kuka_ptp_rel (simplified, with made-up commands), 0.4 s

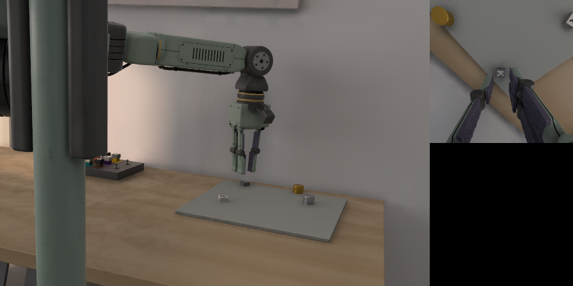R joints -24 97 95 71 82 88 86, 842 -118 780, 0 1 -100, -74 67 1, 25. Torso joints 580. Base. Camera -241 -390 1027, 94 30 -18, 32 -95 6

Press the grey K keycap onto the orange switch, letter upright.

PTP_REL {A1 0.22, A2 -0.39, A3 0.29, A4 0.02, A5 0.28, A6 -0.40, A7 -0.23}
